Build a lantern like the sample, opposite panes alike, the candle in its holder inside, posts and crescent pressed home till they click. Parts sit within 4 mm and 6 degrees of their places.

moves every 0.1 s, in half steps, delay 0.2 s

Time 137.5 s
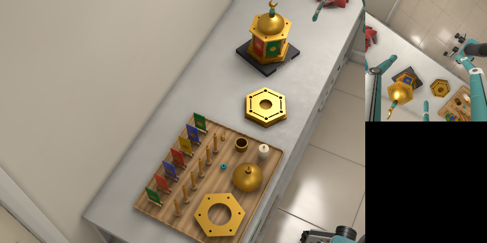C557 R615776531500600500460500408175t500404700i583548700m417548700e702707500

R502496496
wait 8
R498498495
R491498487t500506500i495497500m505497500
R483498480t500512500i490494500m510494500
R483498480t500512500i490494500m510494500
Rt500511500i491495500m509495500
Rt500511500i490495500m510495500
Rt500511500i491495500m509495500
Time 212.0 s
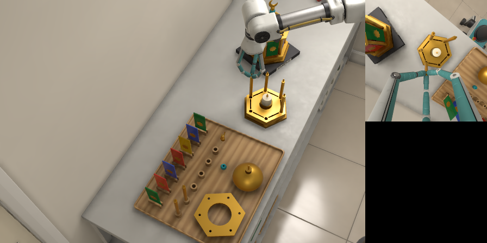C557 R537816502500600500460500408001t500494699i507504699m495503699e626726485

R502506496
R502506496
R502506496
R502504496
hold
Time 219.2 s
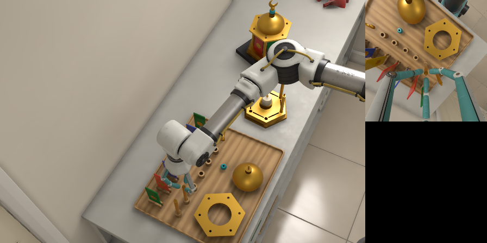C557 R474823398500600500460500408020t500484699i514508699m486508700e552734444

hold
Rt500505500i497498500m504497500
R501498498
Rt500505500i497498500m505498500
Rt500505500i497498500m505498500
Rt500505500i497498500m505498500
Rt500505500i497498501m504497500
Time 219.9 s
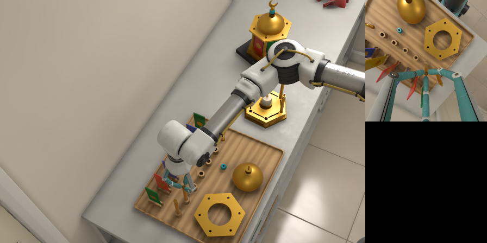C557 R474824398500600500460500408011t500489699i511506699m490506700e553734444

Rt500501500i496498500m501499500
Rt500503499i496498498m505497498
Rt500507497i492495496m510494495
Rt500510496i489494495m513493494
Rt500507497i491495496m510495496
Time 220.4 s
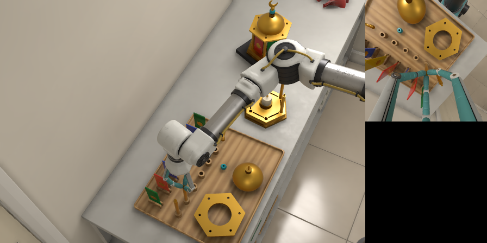C557 R474823398500600500460500408003t500493700i508504700m493504700e553734444

R502494496m509495496
R502488496i490495496
R502478496m510494496
R503462499
R504446500t500507498
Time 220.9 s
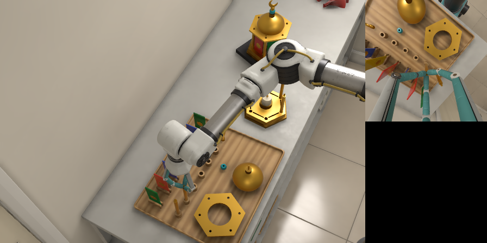C557 R474823398500600500460500408002t500495699i508504699m494503699e553734445

R516438513t500507497i489494495m511494495
R538440535e531464545
R561450560t500508497
R581462579i488494495m512494495
R591472591
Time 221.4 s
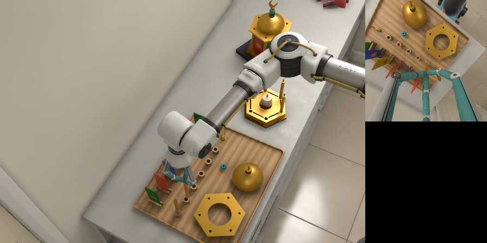C557 R477813400500600500460500408001t500495699i508504699m495503699e555729448

R595478596
R595484596e601490579
R596486594e604488573
R596488594e608490566
R599492593e609492560
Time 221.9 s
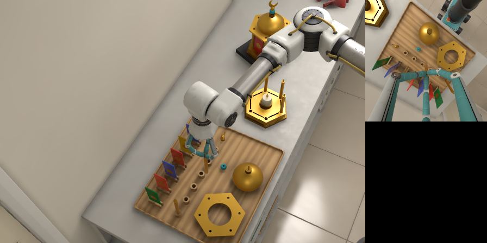C557 R495808419499600500460499408001t500495699i508504699m495503699e574725467

R598488595
R596490594501500498500
R595492596
R595494596
R595496596e621494526
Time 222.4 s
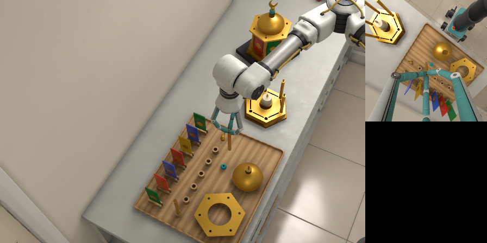C557 R517806442499600500460499408001t500495699i508504699m495503699e603723481

R596496594
R596500594
R598506595
R590512588
R577518573501500498500
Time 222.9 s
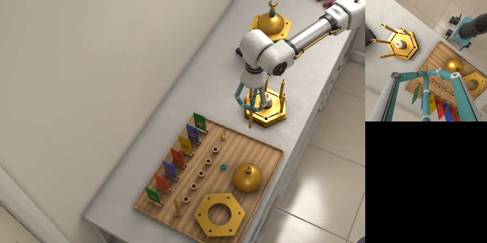C557 R537806463500600500460500408001t500495699i508504699m495503699e628723485

R555524550i487494495m513495495
R530526529
R512524511
R504518502
hold
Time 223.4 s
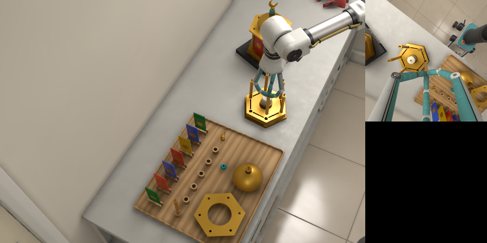C557 R549810476500600500460500408001t500495699i508504699m495504699e640724485

R502502496
hold
R502498496
hold
hold
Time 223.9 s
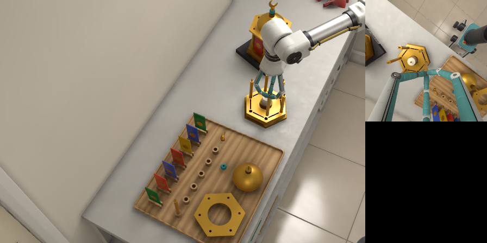C557 R550813476500600500460500408001t500495699i508504699m495504699e640725485

hold
hold
hold
R498506495
R496514494
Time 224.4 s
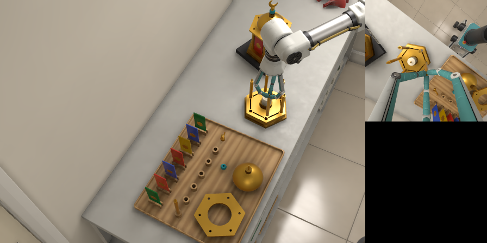C557 R550813477500600500460500408001t500495699i508504699m495504699e640725485

R496518494
R498518495
R500514496
R502510496
R501508498
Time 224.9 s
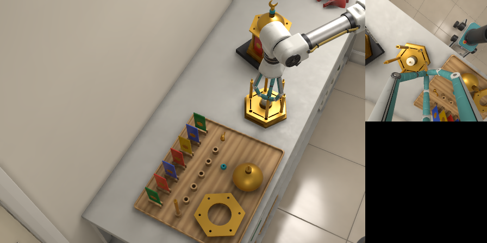C557 R549816476501600500460500408001t500495699i508504699m495504699e639726485

R499508497
R500508496
R500508496
R502504496t500507498i486494494m512493495
hold
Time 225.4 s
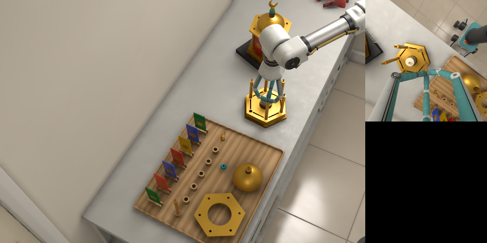C557 R549818476500600500460500408001t500495699i508504699m495504699e638727485

hold
hold
R504504497t500508497i486493494m513494495
R504510497
R504518500499500502500
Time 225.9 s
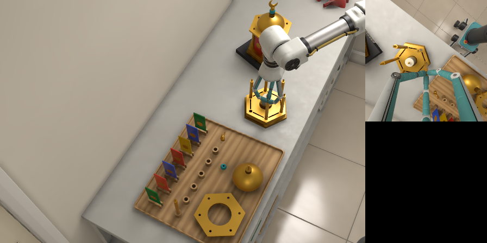C557 R549819476500600500460500408001t500494699i507505699m495503699e638727485

R503520499i486492494m514494494
R503522499
R504522497
R504524497
R504528497
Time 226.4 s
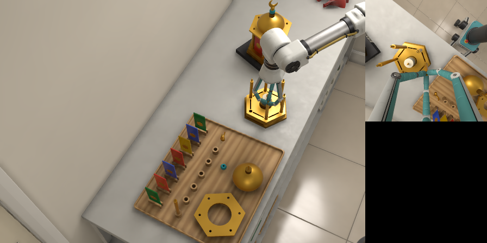C557 R549823476499600500460500408001t500494699i508504698m495503699e639728485

R504530497t500510497i488494496m513492495e493500501
R504532497e491504500
R504532497499500497500e496506500
Re496506500
R504522497
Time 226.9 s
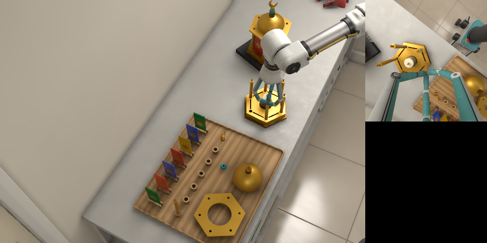C557 R549823477499600500460500408001t500494698i508504698m495503698e638727485

R505512496
R504502497
R505496496
R505494496
R503492495
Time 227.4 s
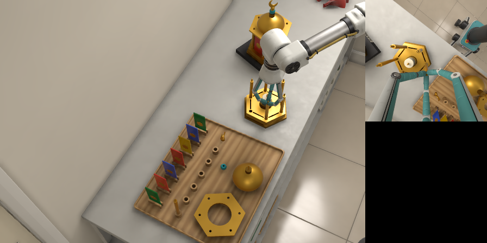C557 R549823477500600500460500408001t500495699i508504698m495503698e638727485

hold
hold
hold
Rt500505498i494497497m507497497
Rt500501500i501500500m500501500
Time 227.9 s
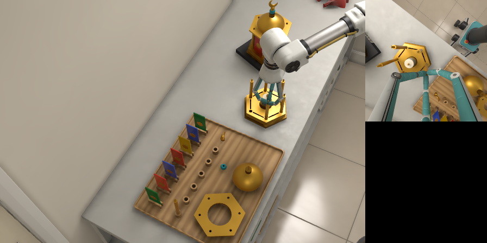C557 R549823477500600500460500408001t500494699i508504699m495503699e638727485

Rt500499500i501501500m499501500
Rt500499500i501501500m499501500
Rt500499499i502501500m499501500
Rt500498499i503501500m498501500
Rt500492500i506504500m494504500
Rt500492500i504503500m494504500
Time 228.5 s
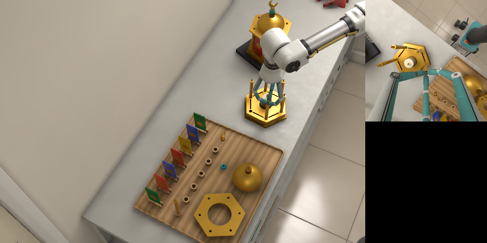C557 R549822476500600500460500408007t500491699i510505699m492504699e638727485

Rt500495500i501502500
Rt500499500m498501500
R501492498
R501480498
R496464491
R486452479
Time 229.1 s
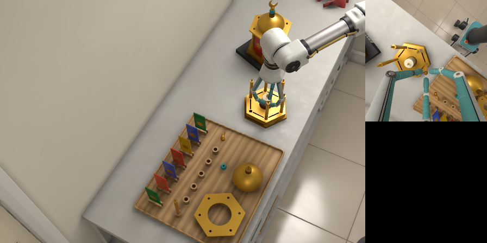C557 R549822476500600500460500408020t500483699i514508699m486508699e638727485

R469452460
R449462441
R432474423
R420482410e404496498
R412486399
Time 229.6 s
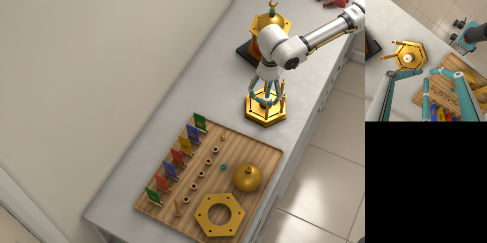C557 R545814472500600500460500408020t500483699i514508699m486508699e635725485

R411488396
R410492396
R410494396
R410496396e384502468
R410496396
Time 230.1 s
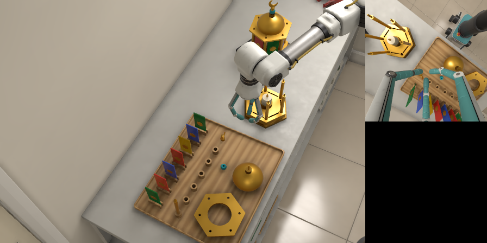C557 R527812452500600500460500408020t500483699i514508699m486508699e612725484

R410498396
R410498396
R410500396
R411500396
R411502396e398506428
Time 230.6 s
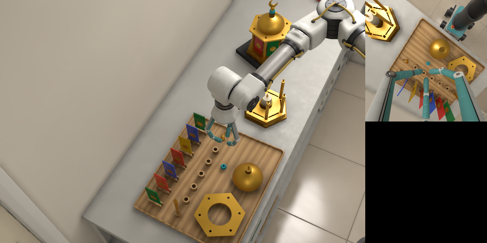C557 R506812428500600500460500408020t500483699i514508699m486508699e582727472

R411502396e404504424
R410504396e408504417
R410508396
R410510396
R411514396
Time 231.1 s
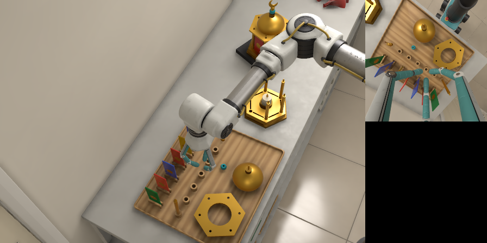C557 R488813409501600500460500408020t500483699i514508699m486508699e564728459

R421524408
R439536426
R461542453
R481540475
R496530491e492514485
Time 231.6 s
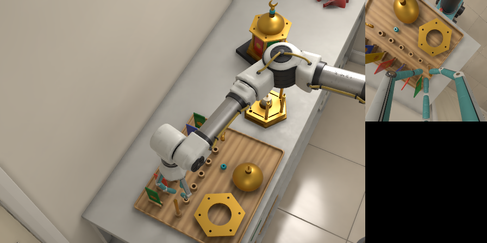C557 R469818388501600500460500408020t500483699i514508699m486508699e546733435

R500518496
R501510498
hold
hold
hold
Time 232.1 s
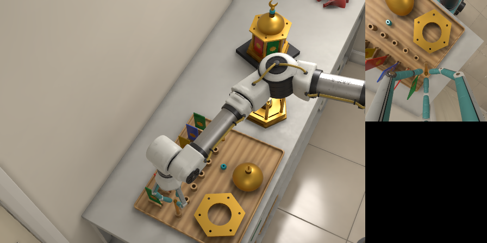C557 R468823386500600500460500408020t500483699i514508699m486508699e546735433

hold
Rt500504500i497498500m504497500
hold
R500498496t500504500m504498500
Rt500504500i497498501m504498500
Rt500504500m504498500
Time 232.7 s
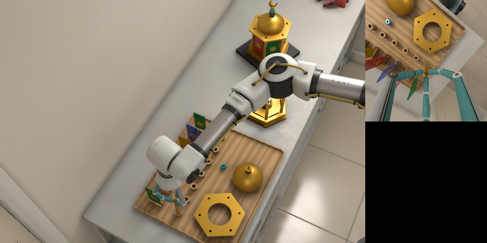C557 R468824386500600500460500408012t500487699i511507699m490506699e546735433

Rt500504500i496498500m504498500
Rt500504500i495497500m504498500
Rt500505500i495497500m505497500
Rt500503499i496497498m505497498
Rt500506497i491494495m510494495
Rt500510495i485491492m514492492
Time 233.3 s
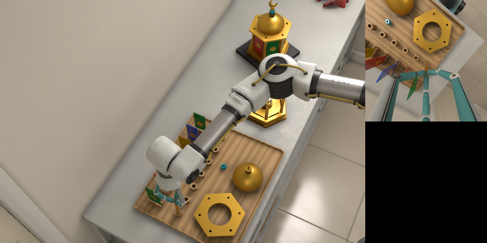C557 R468824386500600500460500408003t500492700i508505701m494504700e546735433

Ri486492493
Rm512494494
R501494498
R501486498
R501476498
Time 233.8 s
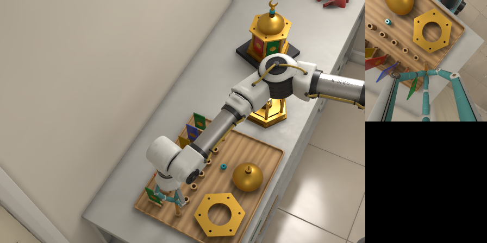C557 R468824386500600500460500408001t500493699i507504699m495503699e546735433

R503462499
R504446500
R513438514
R532440539
R552452569e546468577
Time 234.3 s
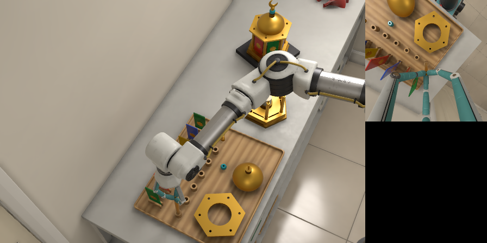C557 R468819386500600500460500408001t500493699i507504699m495503699e546733434

R567462593
R574474605
R577480609
R580484608
R580486608e592486585
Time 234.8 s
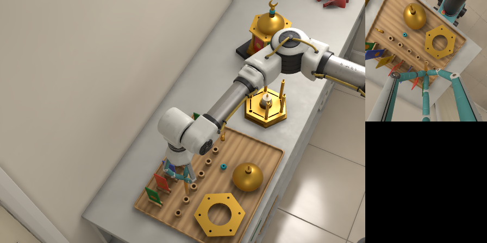C557 R479809403499600500460499408001t500493699i507504699m495503699e559726454

R580488608
R580490608
R580490608
R579490610
R579492610e602494552
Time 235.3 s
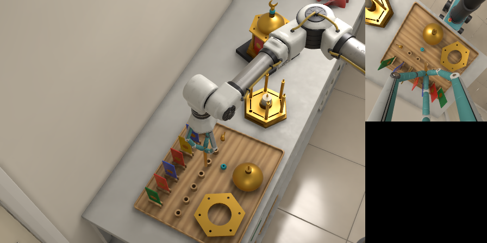C557 R494807425499600500460499408001t500493699i507504699m495503699e575725468

R579494610
R580494608501500498500
R579496610
R579496610
R579498610
